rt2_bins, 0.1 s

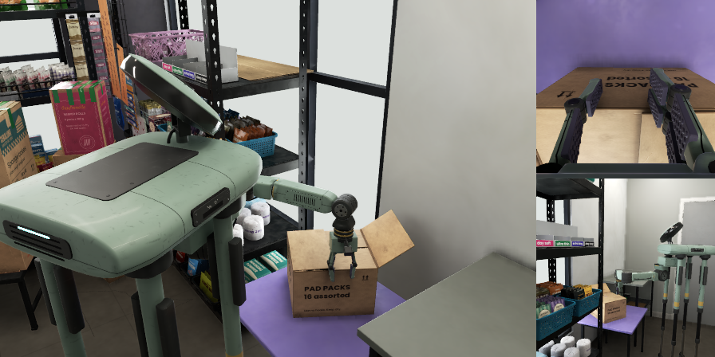R 593 -258 751, -5 -3 -100, -50 86 0, 56. Base. Camera -600 -632 1641, 81 44 -40, 47 -88 -2

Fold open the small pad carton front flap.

0 128 130 135 130 125 128 136 128 128 128
